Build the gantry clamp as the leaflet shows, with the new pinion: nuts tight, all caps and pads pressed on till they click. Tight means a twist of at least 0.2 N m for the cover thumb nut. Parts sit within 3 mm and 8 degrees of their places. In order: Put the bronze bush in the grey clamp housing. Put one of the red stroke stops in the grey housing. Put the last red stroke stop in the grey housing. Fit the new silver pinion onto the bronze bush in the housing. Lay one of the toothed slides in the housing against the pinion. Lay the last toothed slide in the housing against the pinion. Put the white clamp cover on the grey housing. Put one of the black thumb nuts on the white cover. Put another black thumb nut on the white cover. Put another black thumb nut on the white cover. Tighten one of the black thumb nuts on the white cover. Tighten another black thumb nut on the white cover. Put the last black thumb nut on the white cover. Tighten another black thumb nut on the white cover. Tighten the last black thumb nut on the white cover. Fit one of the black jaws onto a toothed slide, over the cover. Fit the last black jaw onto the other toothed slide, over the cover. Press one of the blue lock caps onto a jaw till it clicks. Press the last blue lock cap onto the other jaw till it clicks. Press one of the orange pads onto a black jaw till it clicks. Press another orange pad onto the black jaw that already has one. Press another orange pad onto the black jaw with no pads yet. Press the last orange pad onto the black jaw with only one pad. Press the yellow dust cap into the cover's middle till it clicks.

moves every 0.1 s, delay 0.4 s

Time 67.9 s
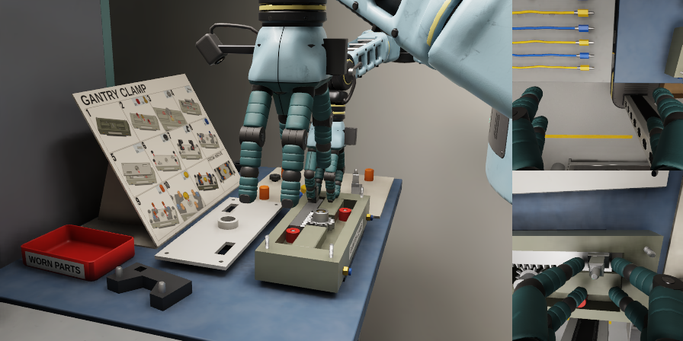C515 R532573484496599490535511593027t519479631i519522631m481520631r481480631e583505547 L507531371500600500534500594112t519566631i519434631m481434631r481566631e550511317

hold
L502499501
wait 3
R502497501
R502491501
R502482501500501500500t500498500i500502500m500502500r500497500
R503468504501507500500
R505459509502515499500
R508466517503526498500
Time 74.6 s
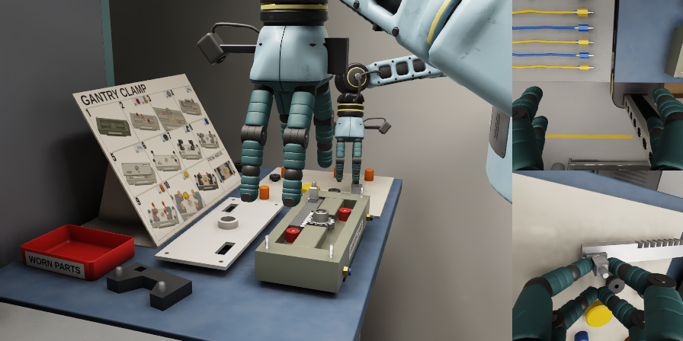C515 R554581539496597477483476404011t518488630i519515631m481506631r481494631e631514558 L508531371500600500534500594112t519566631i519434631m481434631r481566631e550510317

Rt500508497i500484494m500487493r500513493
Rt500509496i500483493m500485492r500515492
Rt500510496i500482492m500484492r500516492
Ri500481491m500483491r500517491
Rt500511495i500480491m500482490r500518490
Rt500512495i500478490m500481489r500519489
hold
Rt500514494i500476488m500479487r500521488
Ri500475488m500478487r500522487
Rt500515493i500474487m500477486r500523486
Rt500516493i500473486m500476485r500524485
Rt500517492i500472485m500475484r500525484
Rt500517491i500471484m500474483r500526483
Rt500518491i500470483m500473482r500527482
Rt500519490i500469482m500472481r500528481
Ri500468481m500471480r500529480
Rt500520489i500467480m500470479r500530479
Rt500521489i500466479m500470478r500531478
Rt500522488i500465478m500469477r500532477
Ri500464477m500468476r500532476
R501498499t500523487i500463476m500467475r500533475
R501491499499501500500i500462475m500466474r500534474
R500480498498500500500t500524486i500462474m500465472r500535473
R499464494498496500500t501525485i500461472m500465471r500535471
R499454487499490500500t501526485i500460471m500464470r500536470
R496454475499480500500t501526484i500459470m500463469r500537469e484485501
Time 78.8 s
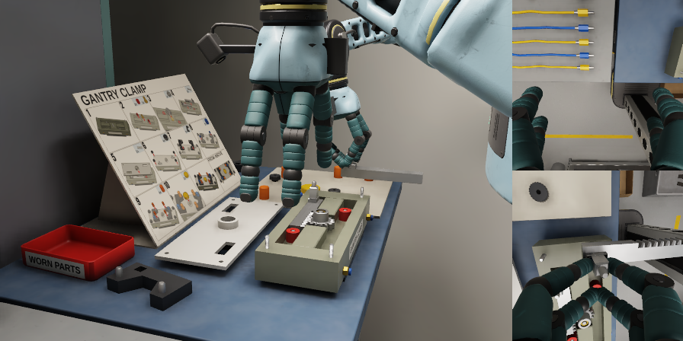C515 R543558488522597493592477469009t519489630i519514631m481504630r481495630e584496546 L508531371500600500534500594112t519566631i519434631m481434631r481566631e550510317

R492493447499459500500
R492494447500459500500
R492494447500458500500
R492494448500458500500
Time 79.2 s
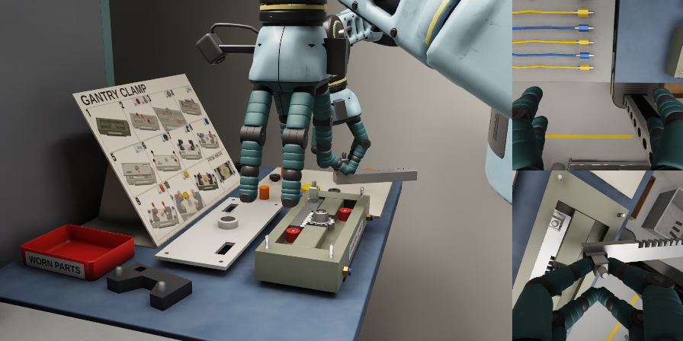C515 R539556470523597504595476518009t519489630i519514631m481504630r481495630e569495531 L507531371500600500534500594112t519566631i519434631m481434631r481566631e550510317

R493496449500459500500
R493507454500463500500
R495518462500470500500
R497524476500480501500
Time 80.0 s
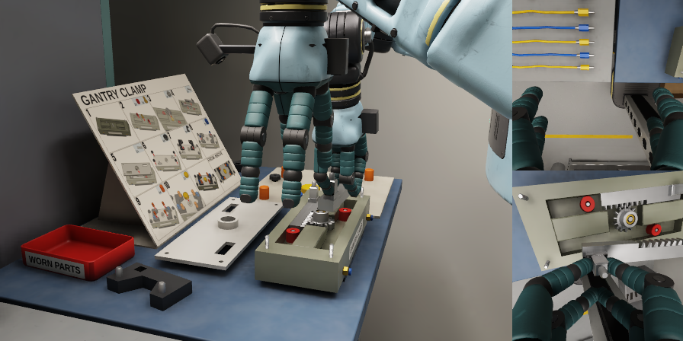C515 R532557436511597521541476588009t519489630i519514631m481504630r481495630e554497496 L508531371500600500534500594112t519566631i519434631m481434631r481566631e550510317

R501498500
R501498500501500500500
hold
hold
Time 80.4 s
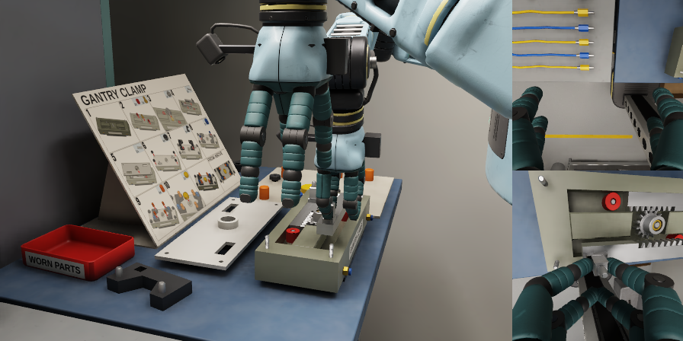C515 R531563433508597522533477591009t519489630i519514631m481504630r481495630e553500493 L507531371500600500534500594112t519566631i519434631m481434631r481566631e550510317

R502499501
R503501502500499501500
R503503502
R502504502500499501500
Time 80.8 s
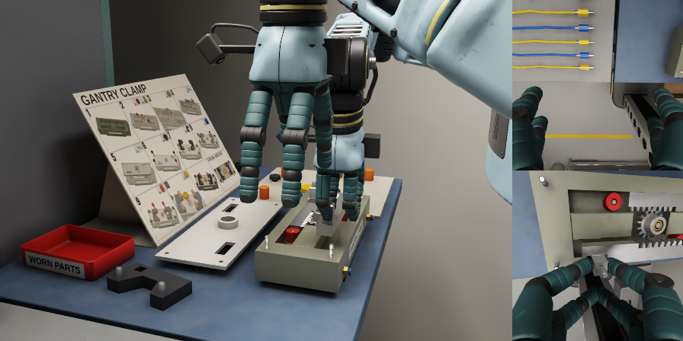C515 R531563433509597522533477591009t519489630i519514631m481504630r481495630e553500492 L507531371500600500534500594112t519566631i519434631m481434631r481566631e550510317

R502504501
R502505500
R502505500
R501505501i501457466r500539465
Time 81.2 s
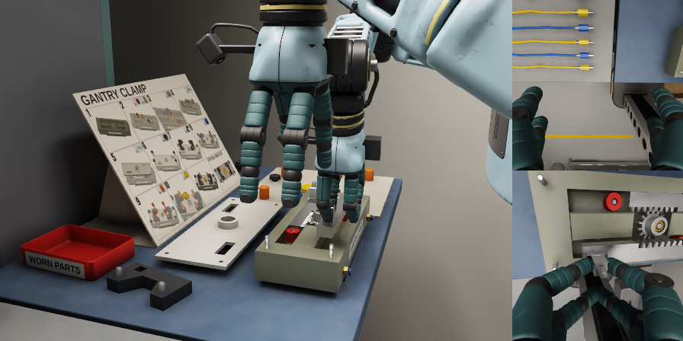C515 R532564433508598521533478592009t519489630i519514631m481504630r481495630e553501493 L508531371500600500534500594112t519566631i519434631m481434631r481566631e550510317

R501504501
R501504501
R502504500
R502505501500500501500
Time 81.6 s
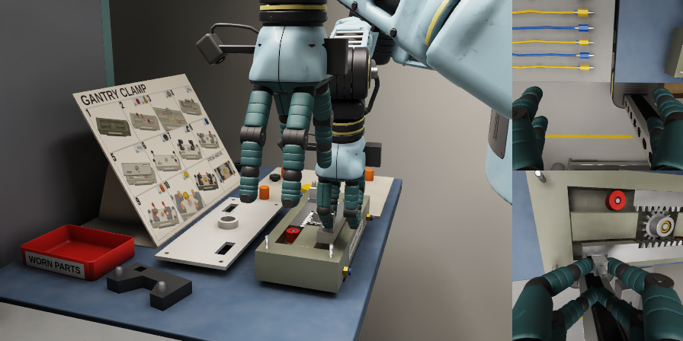C515 R532567433507598521533478592009t519489630i519514631m481504630r481495630e553502493 L507531371500600500534500594112t519566631i519434631m481434631r481566631e550510317

R502505501
R501505501499500501500
R501505501
R502505501
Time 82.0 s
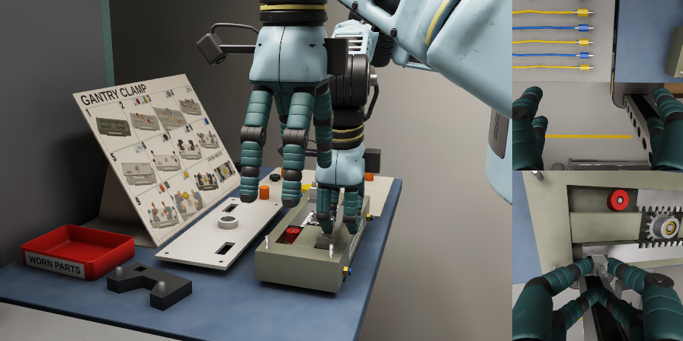C515 R532569433507598521533478592009t519489630i519514631m481504630r481495630e553503493 L508531371500600500534500594112t519566631i519434631m481434631r481566631e550510317

R502503500500500501500i501458466
Ri501458466
Ri501458466
R501499501i501458466
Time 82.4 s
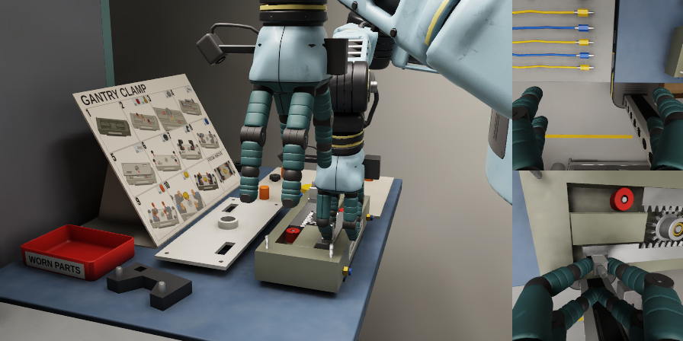C515 R532571433507598519533480592009t519489630i519514631m481504630r481495630e552504494 L508531371500600500534500594112t519566631i519434631m481434631r481566631e550510317

Ri501458466
Ri501458466
R501500501500500500500t500521489i501467479m500470478r500530478
R501501501t500506497i500489496m500490495r500510495
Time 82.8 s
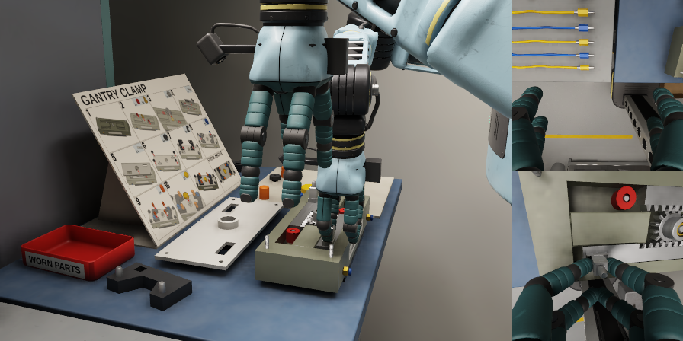C515 R532572433506598518533481592009t519489630i519514631m481504630r481495630e552504495 L508531371500600500534500594112t519566631i519434631m481434631r481566631e550510317

Rt500499500i500501500m500501500r500499500
Rt500496500i500503500m500503500r500497500
Rt500494501i500505500m500506500r500494500
Rt500489501i500509500m500513500r500488500
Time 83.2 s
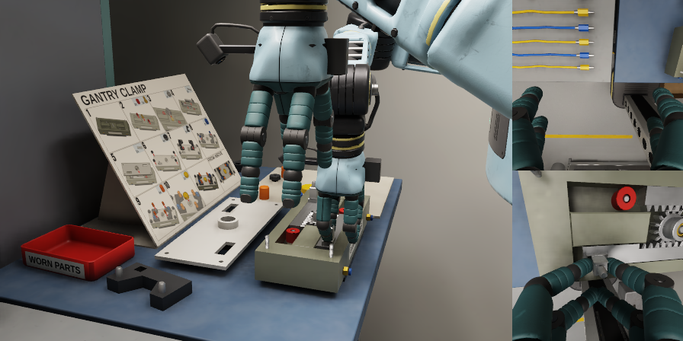C515 R532572433506598518533481592009t518489630i519514631m481504630r481495630e552504495 L508531371500600500534500594112t519566631i519434631m481434631r481566631e550510317

R502499501t500489501i500507500r500488501
R502492501t500496501i500502500m500509501
R501482501t500501500m500505500
R497468505499500500500
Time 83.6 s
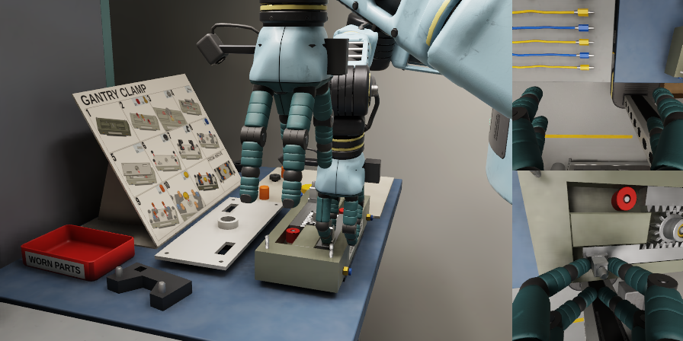C515 R531573433506598518533481592018t518484630i519518631m481509630r481490630e552504495 L508531371500600500534500594112t519566631i519434631m481434631r481566631e550510317

R490461511t500497500i500504500m500507500r500494500
R478467524497500500500r500494500
R466481536496501501500t500496500
R457497546495501502500m500502500
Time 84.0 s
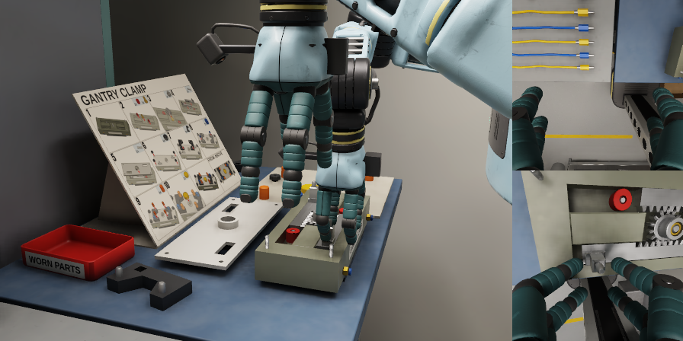C515 R531569433506598518533481592028t518478631i519522631m481520631r481480631e553503495 L508531371500600500534500594112t519566631i519434631m481434631r481566631e550510317

R453508550494500502500
R452515552494500502500e505510527
R452517551494500503500
R451517551495500503500
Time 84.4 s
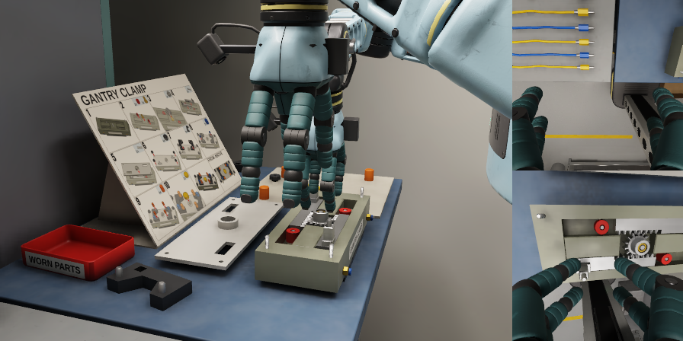C515 R523559442506599514533485593035t518474631i519526631m481526631r481475631e554499501 L508531371500600500534500594112t519566631i519434631m481434631r481566631e550510317

R452517551495500503500
R454517549495500503500
R459518544495500503500
R472519531
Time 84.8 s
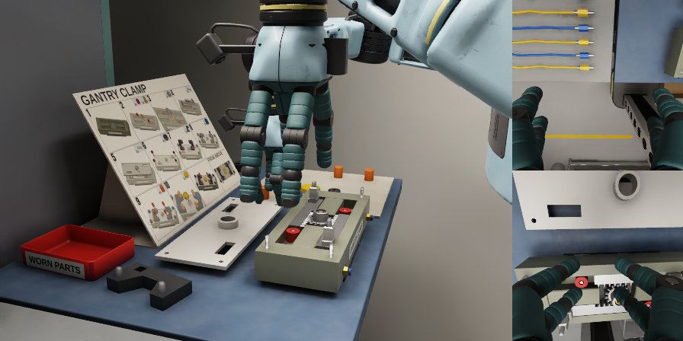C515 R506564459504600507534492594036t518474631i519526631m481526631r481474631e556503511 L508531371500600500534500594112t519566631i519434631m481434631r481566631e550510317

R485518517
R495513507500500502500
hold
hold
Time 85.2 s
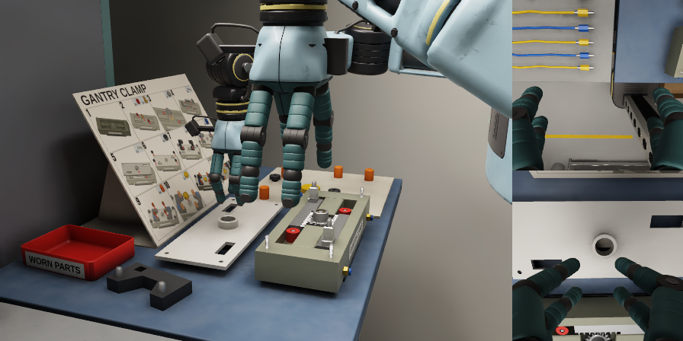C515 R492569474502600501534498594036t518474631i519526631m481526631r481474631e556508513 L508531371500600500534500594112t519566631i519434631m481434631r481566631e550510317

hold
R501500500
R501504500
R501509500
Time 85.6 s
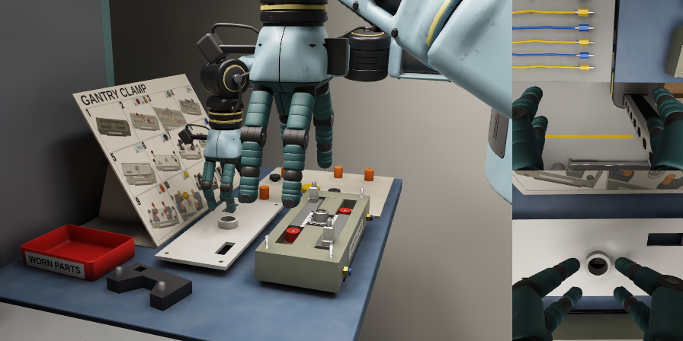C515 R487574478501600500534500594036t518474631i519526631m481526631r481474631e555511513 L508531371500600500534500594112t519566631i519434631m481434631r481566631e550510317

R502516500
R502520501
R502520501
R502516501
R501509500
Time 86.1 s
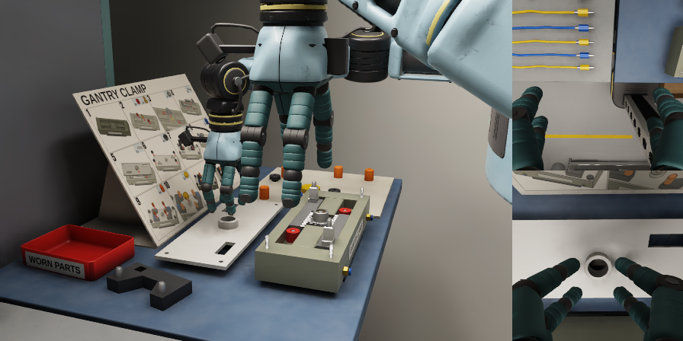C515 R487576478500600500534500594036t518474631i519526631m481526631r481474631e555512513 L508531371500600500534500594112t519566631i519434631m481434631r481566631e550510317

hold
hold
R502500501t500506500i500494500m500494500r500506500
Rt500512500i500488500m500488500r500512500
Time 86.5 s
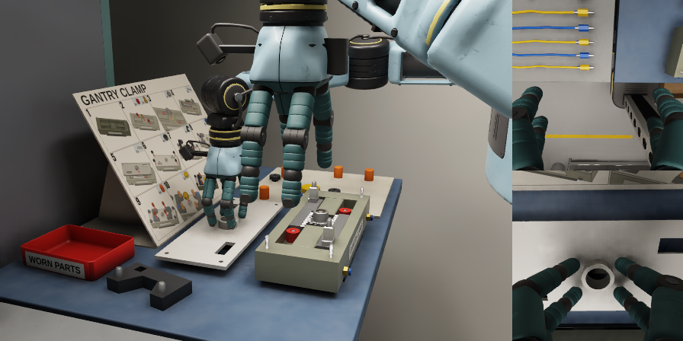C515 R487582478500600500534500594036t518474631i519526631m481526631r481474631e555515512 L508531371500600500534500594112t519566631i519434631m481434631r481566631e550510317

Rt500512500i500488500m500488500r500512500
Rt500504499i500493498m500493498r500507498
Rt500513494i500478490m500479490r500522490
Rt500523487i500464478m500465478r500535478
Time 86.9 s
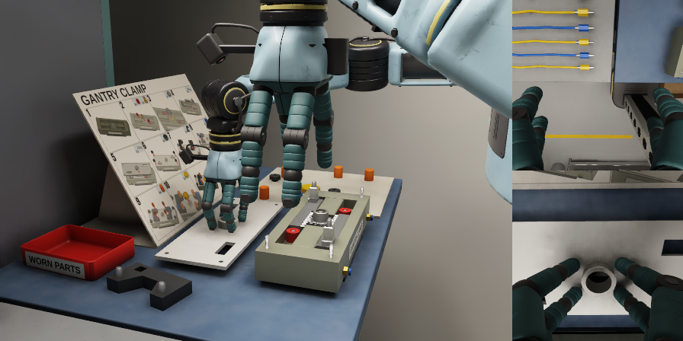C515 R487584478500600500534500594034t518475631i519525631m481525631r481475631e555516512 L508531371500600500534500594112t519566631i519434631m481434631r481566631e550510317

Rt500526485i500461474m500461474r500539474
Rt500519490i500469482m500469482r500531481
Rt499518492i500471483m500471483r500530483
Rr500530482
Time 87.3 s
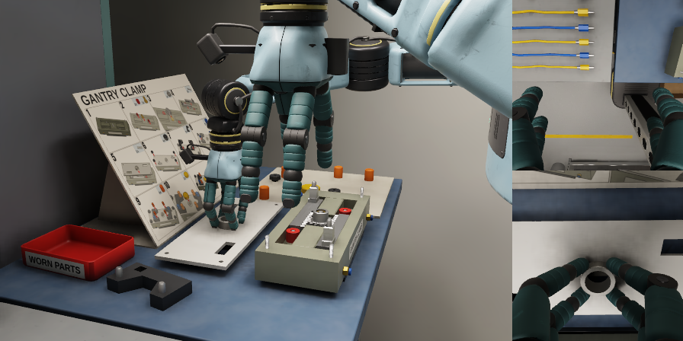C515 R487584478500600500534500594015t519484630i519516630m481516630r481484631e555516512 L508531371500600500534500594112t519566631i519434631m481434631r481566631e550510317

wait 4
R501498501
hold
hold
R501490501500501501500
R502481501
R505467499t499518491i501469482m501469482r501532481
R510455497t499521489i501466478m501466478r501535477
R519450493t499524487i501462474m501463474r501538473
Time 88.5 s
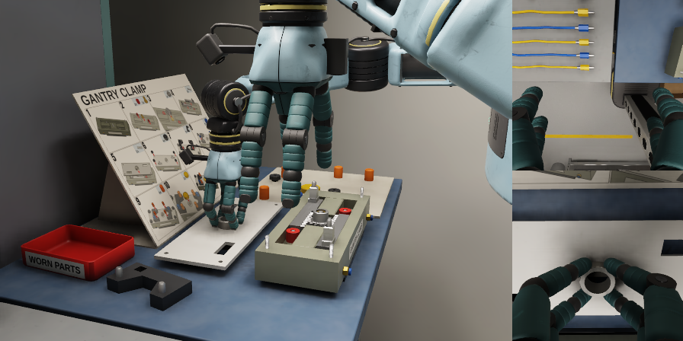C515 R487584478500600500534500594011t519487629i519514630m481514630r481486630e555516512 L507531371500600500534500594112t519566631i519434631m481434631r481566631e550510317

R528452489t499525486i501461472m501461472r501540471
R539460485
R547467482i501462472m501462473r501539471
R552472480
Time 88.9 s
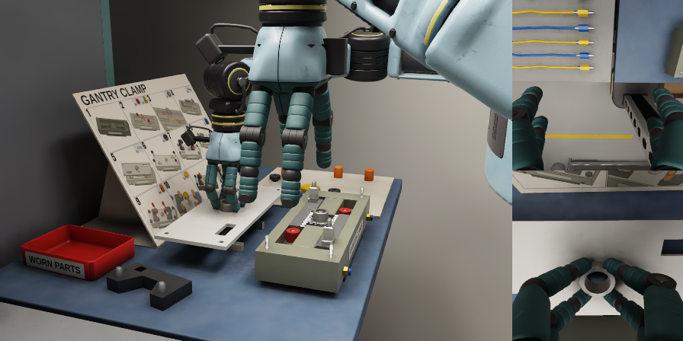C515 R489573478499600500535500594011t520487629i519514630m481514630r481486630e556512515 L507531371500600500534500594112t519566631i519434631m481434631r481566631e550510317

R554475478t498524487i501462473m501463474r501539472
R555477478
R554481478e510485509
R548495481t498523487i501463474m501463475r501538473e507491507
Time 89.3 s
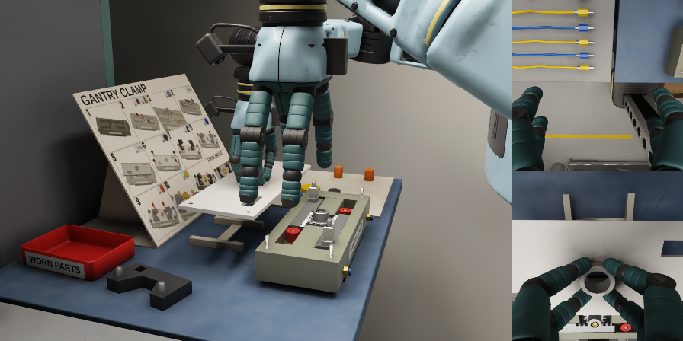C515 R502560472499600500535500594011t520487629i519514630m481513629r481486630e560504521 L507531371500600500534500594112t519566631i519434631m481434631r481566631e550510317

R540511485e503499504
R526520491e499506501
R514520495i501463474m501463474r501538473e498507500
R506513498
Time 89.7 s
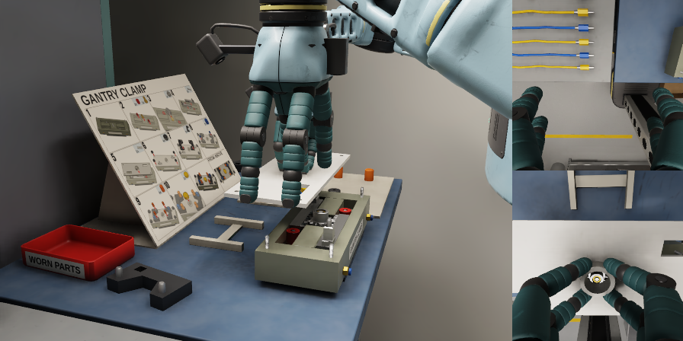C515 R517554465498600500535501594011t520487629i519514630m481513630r481486630e564498527 L508531371500600500534500594112t519566631i519434631m481434631r481566631e550511317

hold
hold
hold
Ri501463474m501463474r501538473
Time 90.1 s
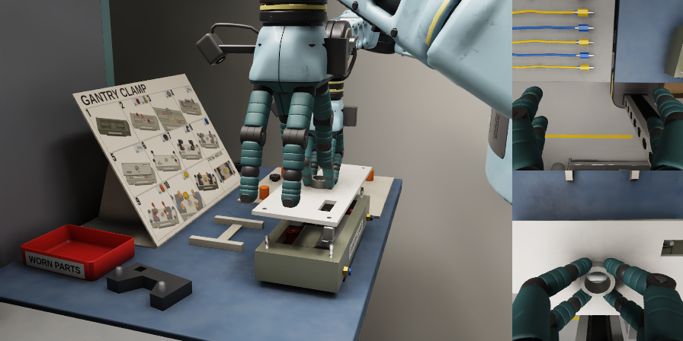C515 R527560461499600500535500594011t519487629i519514630m481514630r481486630e565499528 L507531371500600500534500594112t519566631i519434631m481434631r481566631e550510317

Ri501463474m501463474r501538473
R501498501500499500500i501463474m501463474r501538473
R502499501500498499500i501463474m501463474r501538473
R502500501500497499500i501463474m501463474r501538473
R502502501i501463474m501463474r501538473
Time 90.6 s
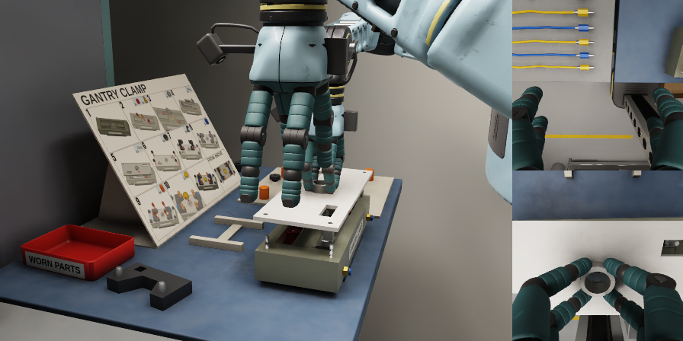C515 R528561461500600500535500594011t519487629i519514630m481514630r481486630e565500528 L508531371500600500534500594112t519566631i519434631m481434631r481566631e550511317

R502503501i501463474m501463474r501538473
R502504501i501463474m501463474r501538473
R502504501i501463474m501463474r501538473
R502505501i501463474m501463474r501538473
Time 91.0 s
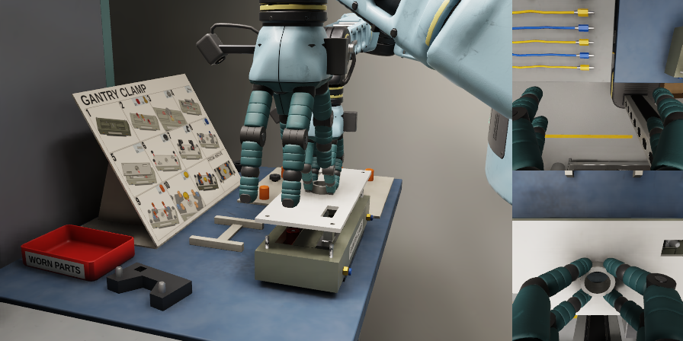C515 R528562461500600500533500594011t519487629i519514630m481514630r481486630e564500528 L507531371500600500534500594112t519566631i519434631m481434631r481566631e550510317

R501505500i501463474m501463474r501538473
R501504500i502463474m502463474r502538473
R501504500i502463474m502463474r502538473
R502504501i502463474m502463474r502538473
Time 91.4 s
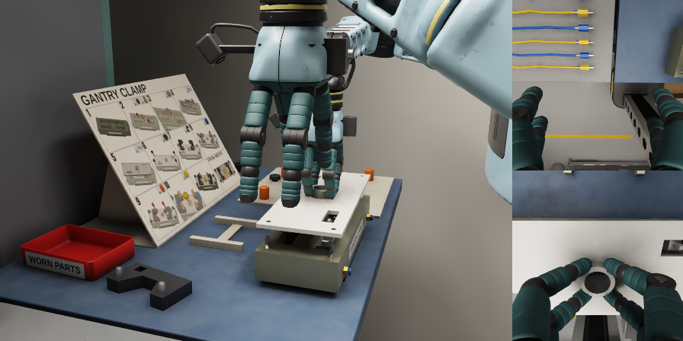C515 R528564461501600500532500595011t519487629i519514630m481514630r481486630e564501528 L507531371500600500534500594112t519566631i519434631m481434631r481566631e550510317

R502504501i502463474m502463474r502538473
R502504501t498523488i502463474m502463474r502538473
R502504501i502463474m502463474r502538473
R502505500i502463474m502463474r502538473
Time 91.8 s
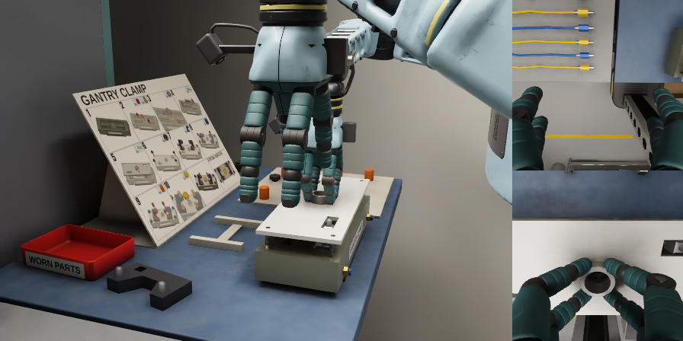C515 R528566461501600500532500595011t519487629i519514630m481514630r481486630e564502528 L507531371500600500534500594112t519566631i519434631m481434631r481566631e550510317

R501506501i502463474m502463474r502538473
R501505501i502463474m502463474r502538473
R501504501i502463474m502463474r502538473
R502504500i502463474m502463474r502538473
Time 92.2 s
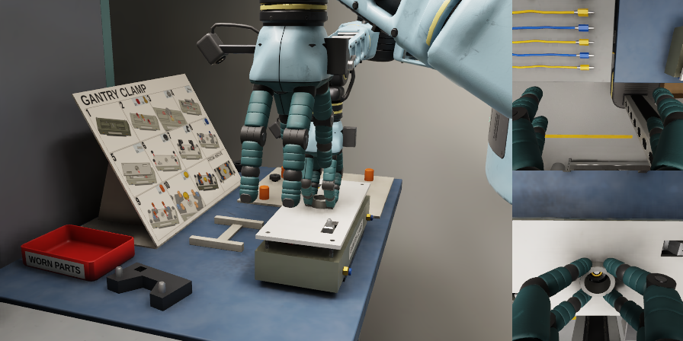C515 R528568461501600500532500595011t519487629i519514630m481513630r481486630e564503528 L508531371500600500534500594112t519566631i519434631m481434631r481566631e550510317

R502505501t498522488i502463474m502463474r502538473
R502505501i502463474m502463474r502538473
R501503501i502463474m502463474r502538473
Ri502463474m502463474r502538473
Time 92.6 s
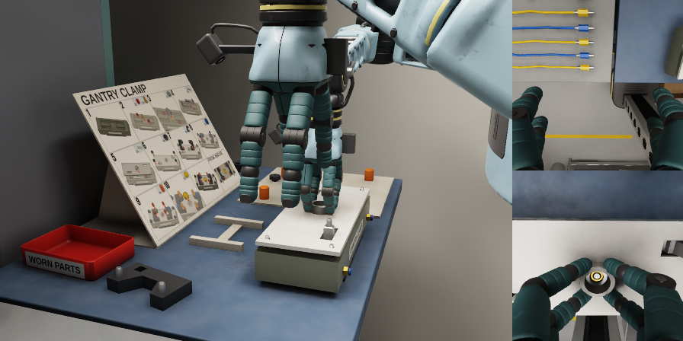C515 R528571461501600500533500595011t519487629i519514630m481514630r481486630e564504528 L508531371500600500534500594112t519566631i519434631m481434631r481566631e550510317

Rt498523488i502463474m502463474r502538473
Ri502463473m502463473r502538472
Ri502463473m502463473r502538472
Ri502463474m502463474r502538473
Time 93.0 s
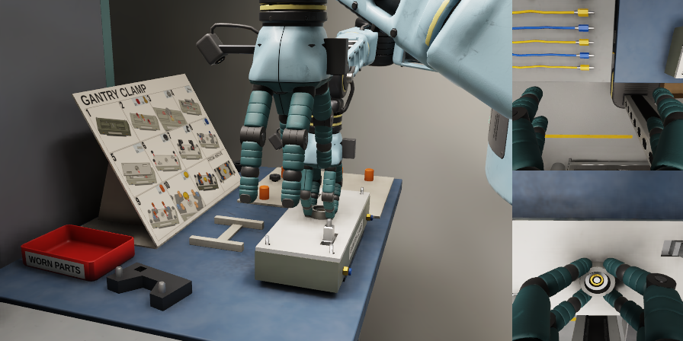C515 R528573461501600500533500595011t519487629i519514630m481514630r481486630e563505528 L508531371500600500534500594112t519566631i519434631m481434631r481566631e550510317

R502502501t499517491i502470482m502470482r502531481
Rt500506498i501489496m501489496r501511496
R501503501t500499500i500501500m500501500r500499500
Rt500497500i500503500m500503500r500497500
Rt499496500i500505500m500505500r500496500
Rt499491501i500509501m500509501r500491501
R501501501t499490501i500511501m500511501r500489501
R502495501t499489502i500512502m500512502r500489502
R502486502t499490501i500512501m500512501r500489501
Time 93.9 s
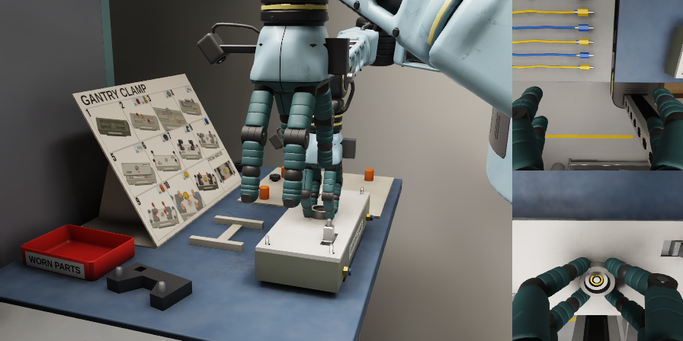C515 R528573461500600500532500595015t520484629i519516630m481516630r481484630e563505528 L508531371500600500534500594112t519566631i519434631m481434631r481566631e550510317

R504471509t500495501i500506501m500505501r500494501
R506461520500499500500t500501500i500499500m500499500r500499500
R511467538500497500500t501504500r500503500
R514480554500496500500
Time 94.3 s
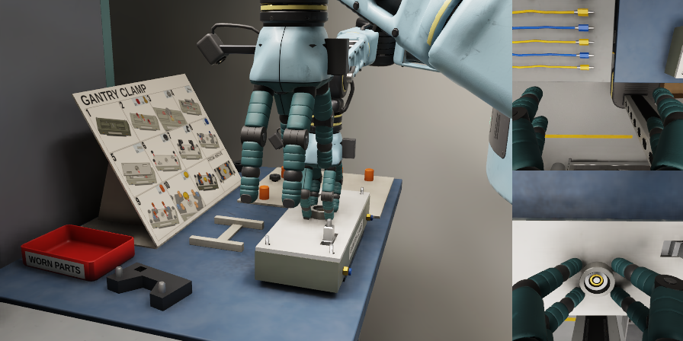C515 R528572461501600500532500595034t519475630i519524630m481524631r481476630e563505528 L508531371500600500534500594112t519566631i519434631m481434631r481566631e550510317

R517494566500495500500t500502500
R518503571500494500500e551505543
R518507573501494500500
R518509573501494499500
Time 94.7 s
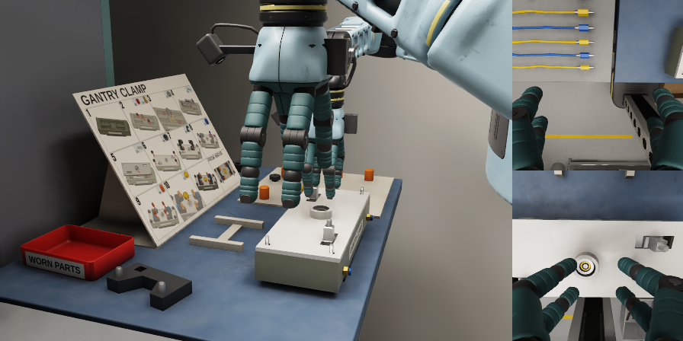C515 R529562467500600500531500595041t518472631i519528631m481528631r481471631e568501533 L508531371500600500534500594112t519566631i519434631m481434631r481566631e550510317

R519510572501495499500
R518514569501495499500
R515525557501496500500
R512534542501497500500
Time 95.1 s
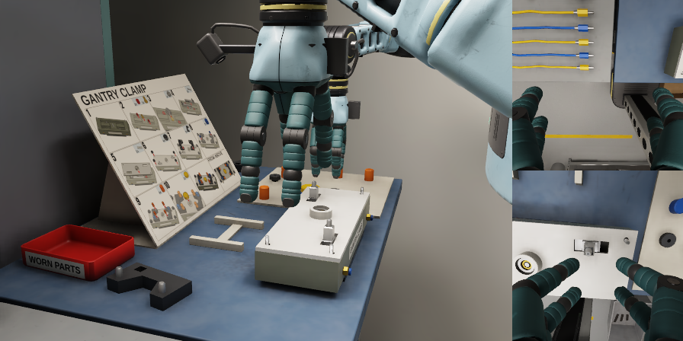C515 R535561490499600499525501597037t518474631i519527631m481527631r481473631e585502548 L508531371500600500534500594112t519566631i519434631m481434631r481566631e550511317

R508535525501498500500
R504529512
R502518504
hold
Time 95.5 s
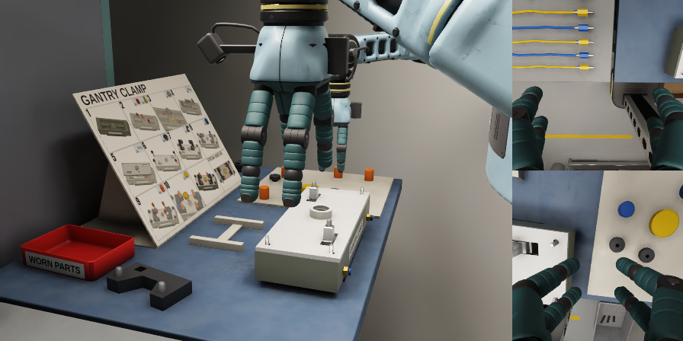C515 R540566513500600499519501598037t518474631i519527631m481527631r481473631e604508556 L508531371500600500534500594112t519566631i519434631m481434631r481566631e550511317

hold
hold
hold
hold
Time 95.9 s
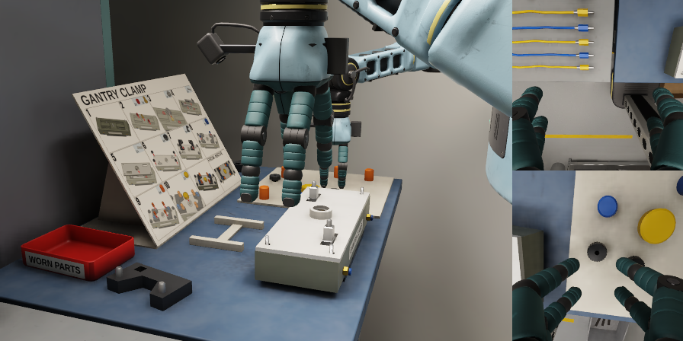C515 R542577519500600500517500598037t518474631i519527631m481527631r481473631e608512558 L508531371500600500534500594112t519566631i519434631m481434631r481566631e550510317

hold
R500500500
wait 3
R501504499
R502509499
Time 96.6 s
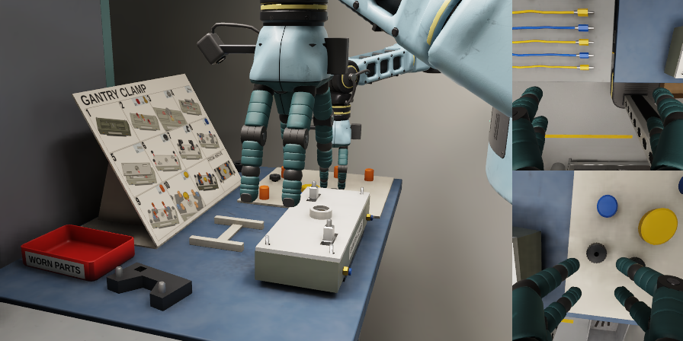C515 R542577519500600500517500598037t518474631i519527631m481527631r481473631e608512558 L508531371500600500534500594112t519566631i519434631m481434631r481566631e550510317

R502517499
R501521499
R501521500e494504498
R501516500t500505500i500495500m500495500r500505500e496502499
R501509500500500500500e497500499
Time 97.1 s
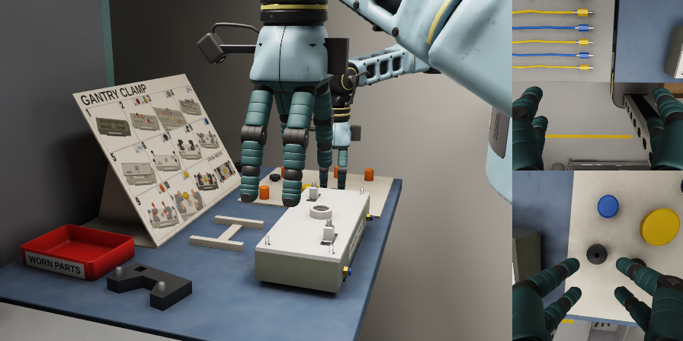C515 R542579519500600500517500598037t518474631i519527631m481527631r481473631e607512558 L508531371500600500534500594112t519566631i519434631m481434631r481566631e550510317

Rt500505500i500495500m500495500r500505500
Rt500504500i500495500m500495500r500505500
Rt500502499i500498499m500497499r500503499
Rt500506498i500491497m500490497r500509497
